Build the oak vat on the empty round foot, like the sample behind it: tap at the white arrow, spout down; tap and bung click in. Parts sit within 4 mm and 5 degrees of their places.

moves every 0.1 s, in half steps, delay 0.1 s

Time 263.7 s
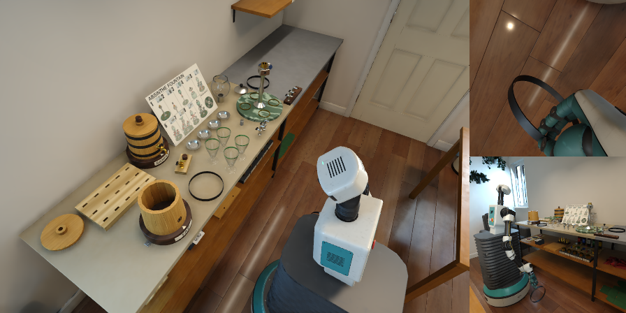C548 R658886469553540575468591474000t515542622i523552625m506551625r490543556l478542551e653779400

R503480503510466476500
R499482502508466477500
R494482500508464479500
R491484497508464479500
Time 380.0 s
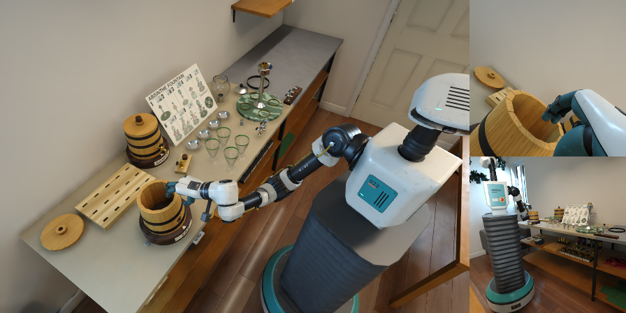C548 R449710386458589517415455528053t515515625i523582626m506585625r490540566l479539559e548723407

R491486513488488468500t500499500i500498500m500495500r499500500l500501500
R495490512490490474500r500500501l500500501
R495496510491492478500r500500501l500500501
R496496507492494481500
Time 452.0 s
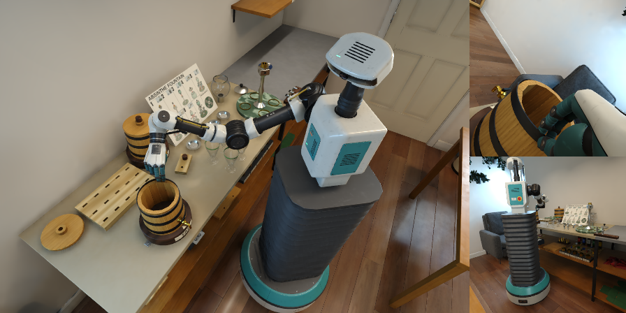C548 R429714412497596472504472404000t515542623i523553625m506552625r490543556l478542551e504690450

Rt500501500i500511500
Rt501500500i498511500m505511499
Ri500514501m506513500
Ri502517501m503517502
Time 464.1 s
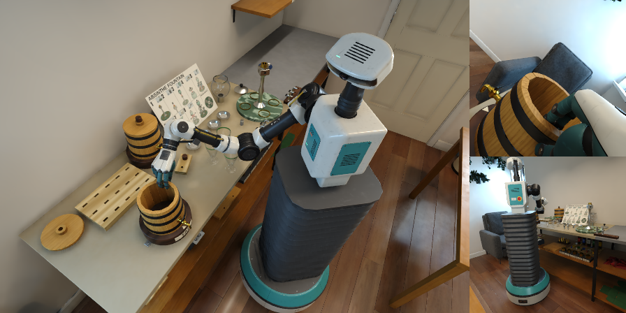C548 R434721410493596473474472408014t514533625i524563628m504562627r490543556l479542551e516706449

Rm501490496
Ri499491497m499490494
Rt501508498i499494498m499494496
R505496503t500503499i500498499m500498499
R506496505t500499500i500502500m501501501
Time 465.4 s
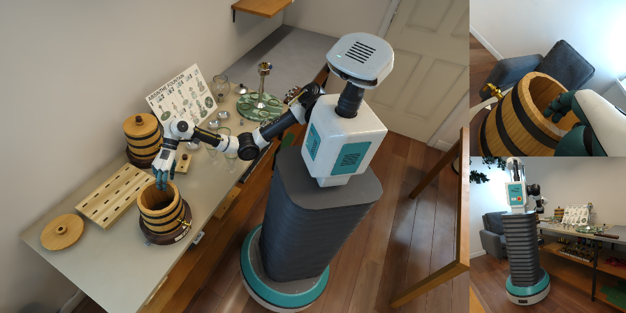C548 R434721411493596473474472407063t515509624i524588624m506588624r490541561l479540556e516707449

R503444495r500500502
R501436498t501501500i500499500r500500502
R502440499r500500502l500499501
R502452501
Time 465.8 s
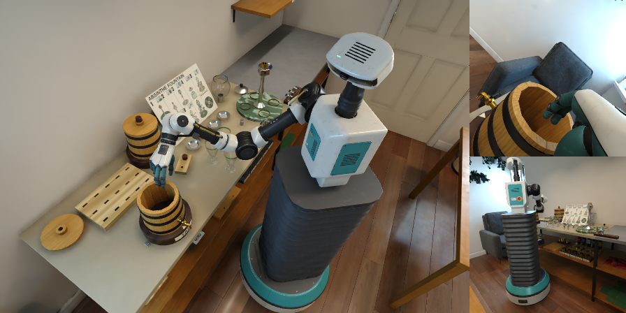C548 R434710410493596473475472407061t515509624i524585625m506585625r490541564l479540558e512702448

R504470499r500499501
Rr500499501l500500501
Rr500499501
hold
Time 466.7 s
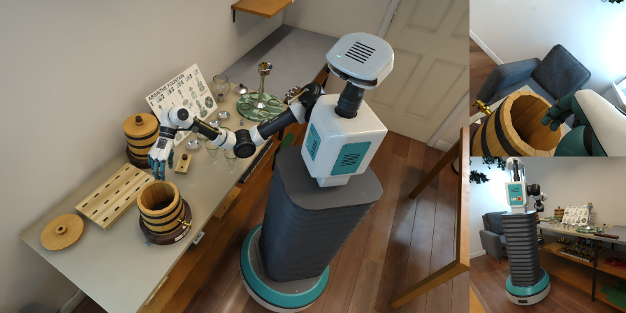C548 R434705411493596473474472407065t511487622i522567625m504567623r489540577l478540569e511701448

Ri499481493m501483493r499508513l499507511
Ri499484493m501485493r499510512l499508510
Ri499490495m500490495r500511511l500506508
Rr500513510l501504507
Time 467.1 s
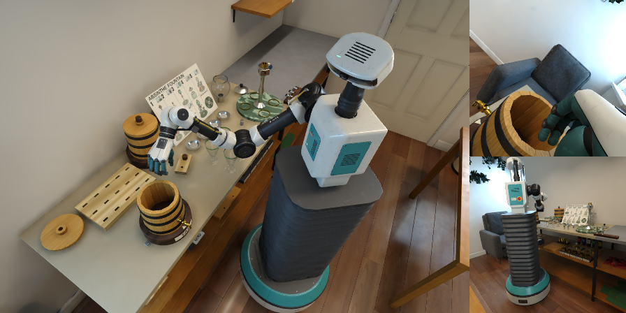C548 R434705411493596473474472407047t510482620i521542616m504545614r488550594l477547583e511701448

Rr500514509l501503506
Rr500512508l501503505
Rr500508507l500503505
Rr500506506l500503505
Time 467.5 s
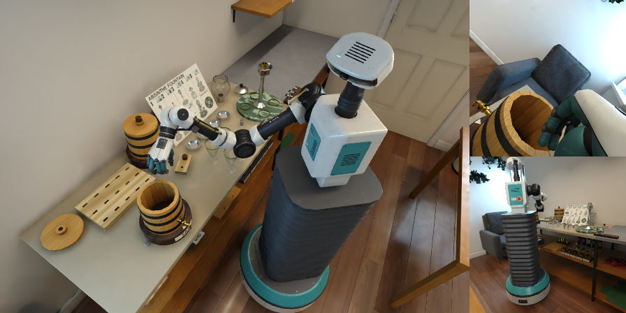C548 R434705411493596473474472407044t511482620i520539614m505542612r488567606l478552591e511701448

R502494499r500505505l500503505
R494484502501508498500r499505505l500503505
R487472506501514496500r499505505l500503504
R485466507500518494500r500506504l500504504
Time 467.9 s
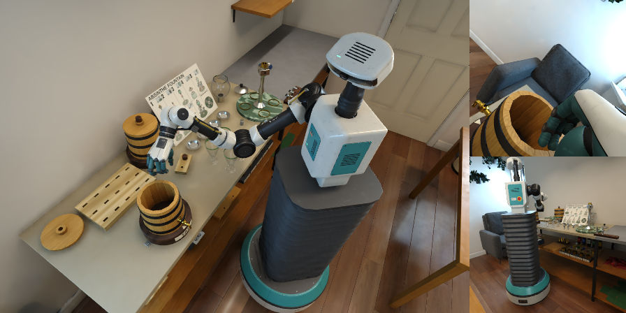C548 R434705411493596473473473408044t511482620i520539614m505542612r488573613l477555597e511701448

R487468506500516494500r500506504l500504504
R493478504r500506504l500505504
Rr500506503l500505504
R502498499r500507503l499505503
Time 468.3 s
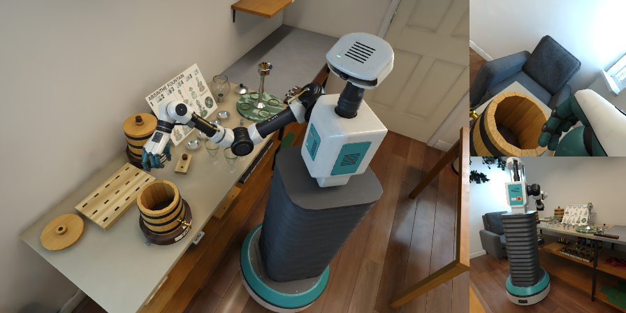C548 R431699413494596474462474411044t510482620i520539614m505542612r488582619l477562604e509698448

Rl499505503
Rl499506503 B500501501
Rl499506502 B503509511
Rl499506502 B509522528
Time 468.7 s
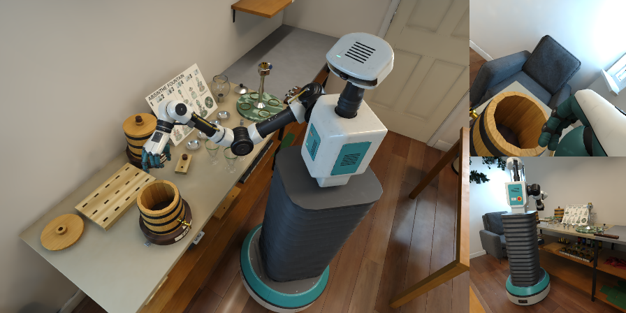C548 R431699412494596474463474411044t510482620i520539614m505542612r488588622l476569608e508698446

Rl499506501 B514536545
Rl499506501 B516543553
Rl499506501 B514540550
Rl500505501 B511530537
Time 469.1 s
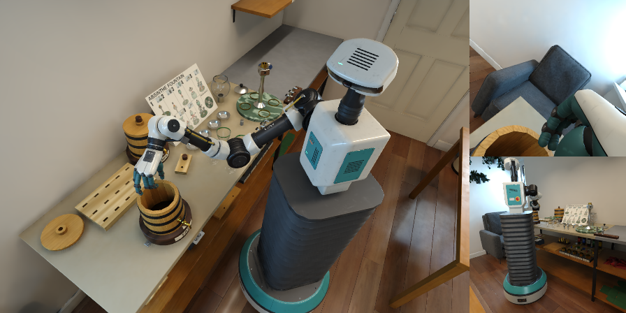C548 R429699382497596473473474408044t510482620i520539614m505542612r488588622l475576609e503697425

Rl499505500 B505514518
R505492524498502501500l499507499
Rl499507499
R500498508l499505499
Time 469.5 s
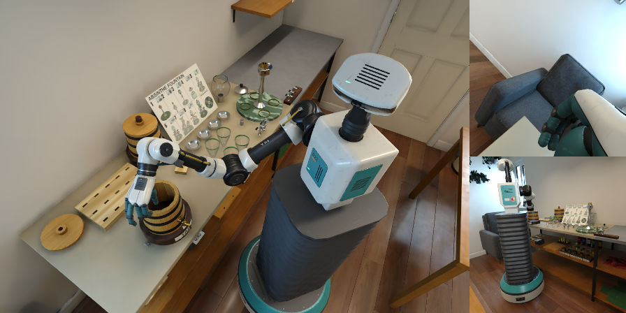C548 R430699362499597474479475406044t510482620i520539614m505542612r488588622l473584610e501698413

hold
Rl500501500
Rl500501500
hold
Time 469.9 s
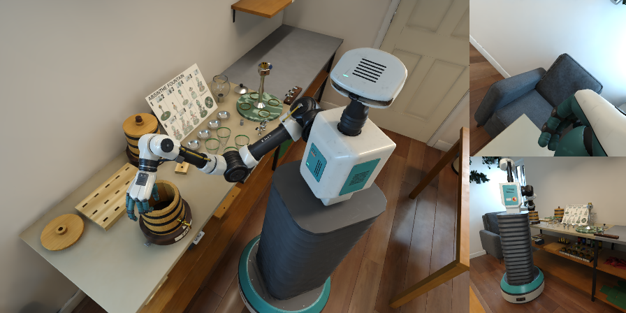C548 R430699363499596474478474406044t510482620i520539614m505542612r488588622l472590609e501698412

hold
hold
hold
R492508500501510498500
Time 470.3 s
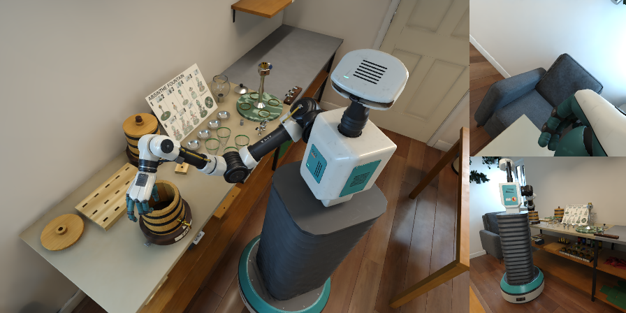C548 R430699364499596474478474406044t510482620i520539614m505542612r488588622l473588610e501698413

R480520502502522493500
R467534508503532489500
R462540512502536487500
R467542510503532489500
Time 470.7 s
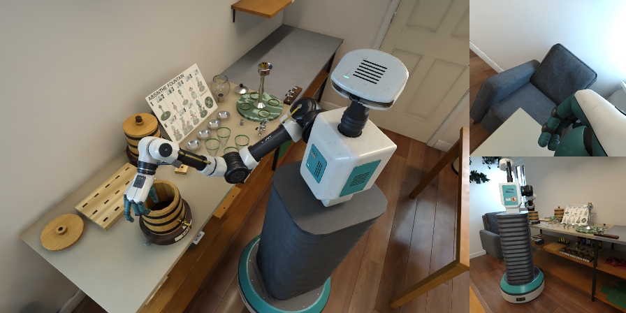C548 R425704365500597475462477411044t510482620i520539614m505542612r488588622l473588610e501699413

R481536506502522493500
R494520502
R500504500
hold
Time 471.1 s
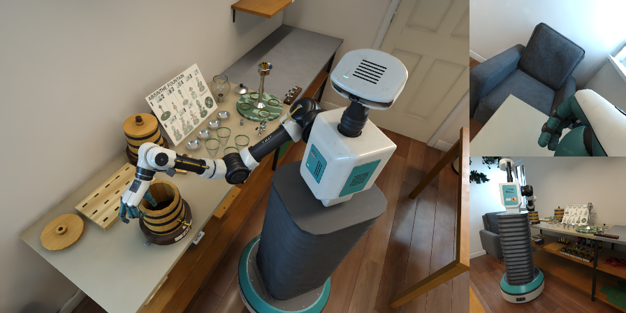C548 R421711367502597476449480416044t510482620i520539614m505542612r488588622l473588610e502700413

hold
R506502498501494502500
R510510497501486502500
R512516498502480501500
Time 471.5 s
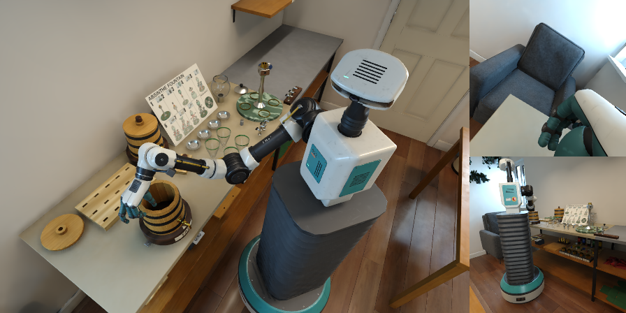C548 R421711367502597476451480415044t510482620i520539614m505542612r488588622l473588610e502700413

R512516498502478501500
R512516498501478504500
R512520498501480504500
R510530499501486502500
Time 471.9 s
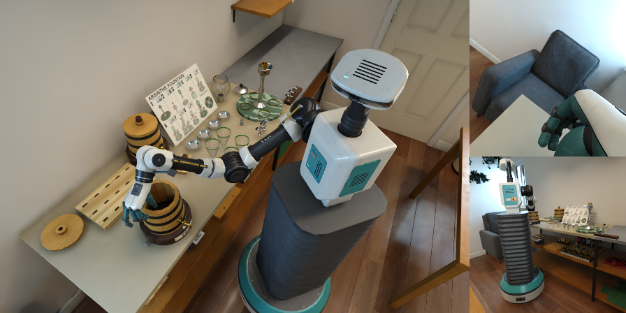C548 R423715367504597477464480409044t510482620i520539614m505542612r488588622l473588610e501699414

R506538500
R504542501500498500500
R502540501
R503532503
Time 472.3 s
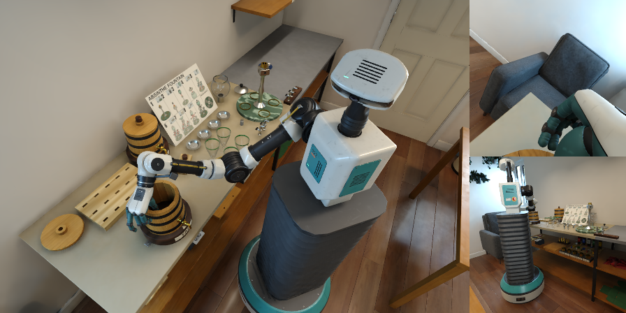C548 R424724367504597478470480407044t510482620i520539614m505542612r488588622l473588610e502701415

R504524507
R507510510
R508502512
R509498510
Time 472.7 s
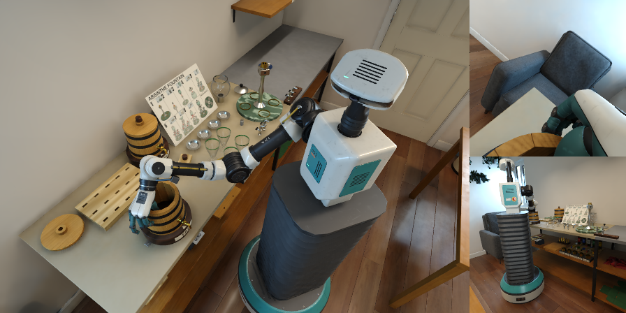C548 R424729369504597478470480407044t510482620i520539614m505542612r488588622l473588610e504703417

R509496508
R508496506m500499499
Ri500498498m500497499
Ri500496497m500495498
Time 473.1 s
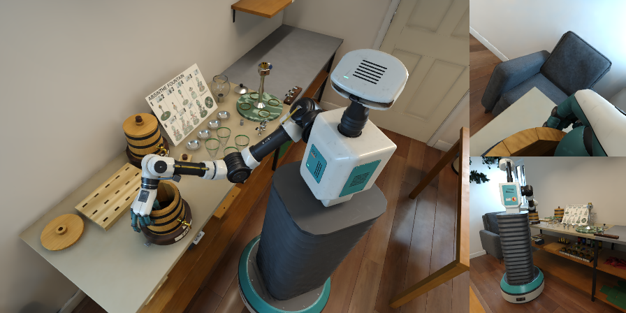C548 R425729370504597478470480407045t510482620i520541615m505543613r488588622l473588610e504704417

Ri500495496m501494497
Ri500494496m502493495
R504494505i499493495m502493494
R504490507m502494493
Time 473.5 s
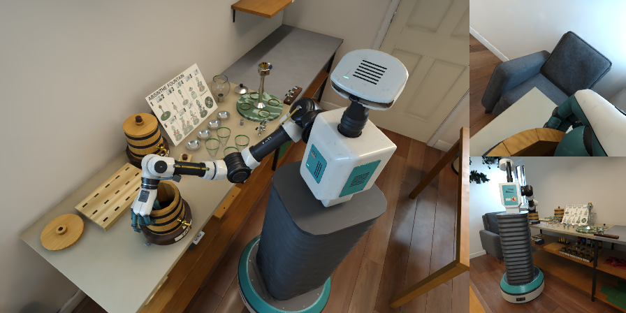C548 R425729370504597478470480407044t510482620i520540614m505542613r488588622l473588610e504704417

R505488509i498495496m500494492
R505486509i499495497
R503486510i499496498m499495493
R502488508i500497499m499495494
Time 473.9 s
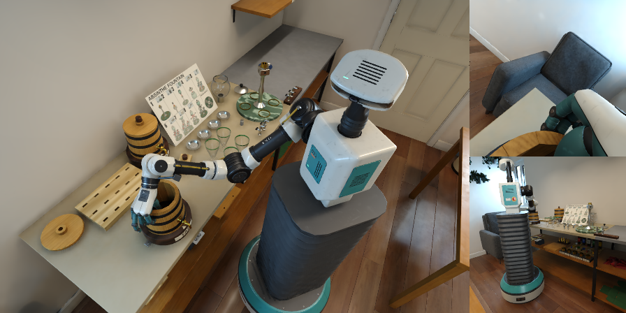C548 R426728370505597478470480407043t510482620i520539613m505541611r488588622l473588610e504704418

R502488508i500498499m499495495
Ri500499498m500495497
R502494506i500499498m501495499
Ri500499497m501495499
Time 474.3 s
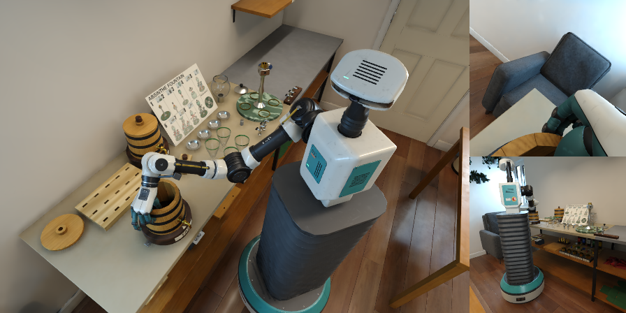C548 R426727370505597478470480407044t510482620i520539614m505542611r488588622l473588610e504704418

hold
R502502501
R502506499i500497498m501494495
R501508496i500496499
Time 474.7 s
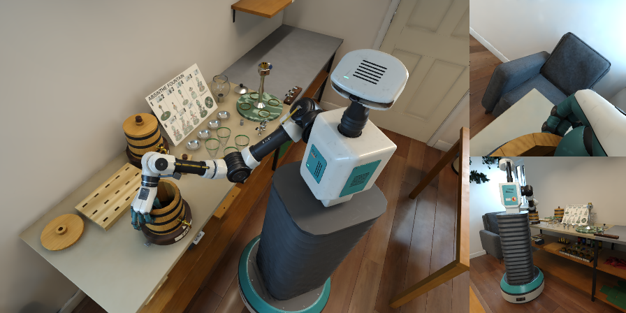C548 R426727370504597478470480407044t510482620i520540612m505541613r488588622l473588610e504704418

R498508492i500497501m500496494
R492506494500506500500i500498502m499498495
R484502496500514500500i500502503m499501498
R477498501500524500500i500502501m500505503
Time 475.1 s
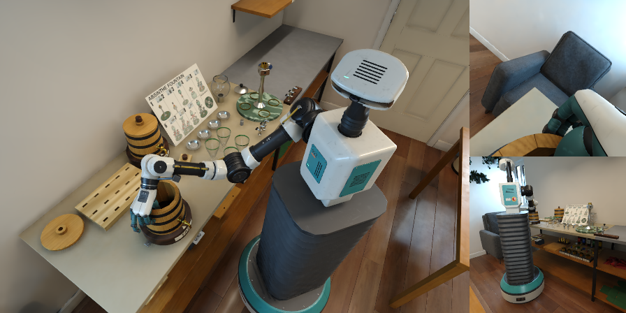C548 R425729369504597478469480407041t510482620i520537614m505538608r488588622l473588610e504703417

R471494502500534500500i500502500m501506507
R471496507501538502500i500501499m500503504
R472496511501540502500m500499501
R476496516500540500500
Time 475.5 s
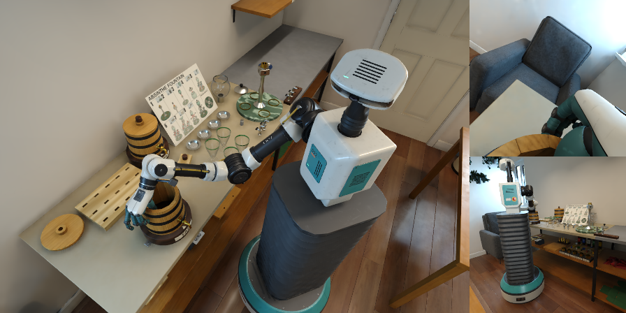C548 R419729370500597477450480416045t510482620i520539614m505544613r488588622l473588610e505704416

R477496520500540500500
R477496520501540502500
R477498521501538502500
R480498523500538500500
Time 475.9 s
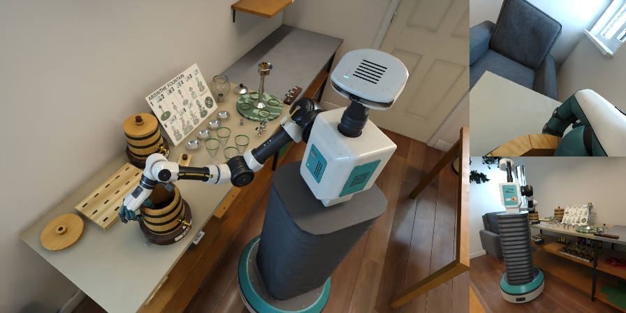C548 R413729374493597478428480433044t510482620i520539614m505542612r488588622l473588610e508707415

R480496525500540500500
R483496526501540502500
R485496527501538502500
R490496528502538499500
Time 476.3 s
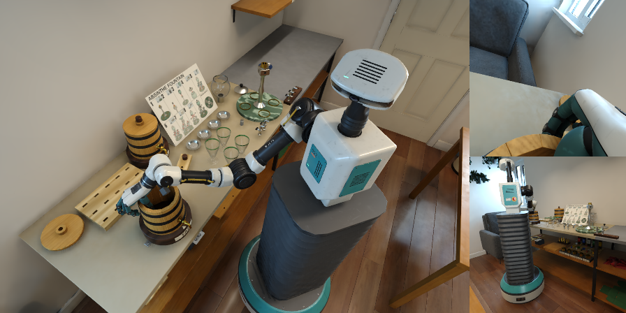C548 R407729380486597481411480459044t510482620i520539614m505542612r488588622l473588610e510709413

R490496528502540499500
R492496530500540500500
R493496531501540502500
R497496530501540502500
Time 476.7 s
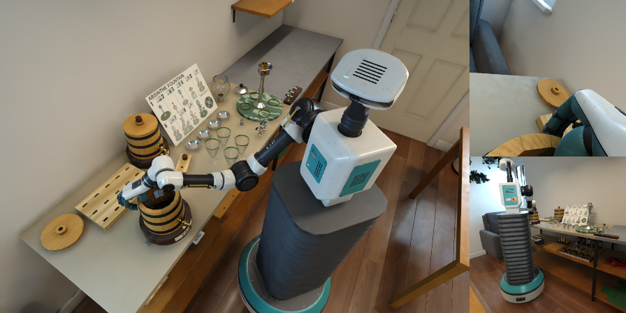C548 R405729386483597485404480481044t510482620i520539614m505542612r488588622l473588610e512709411

R499498530500538500500
R501498531500538500500
R502496535502540499500
R505496532502540499500
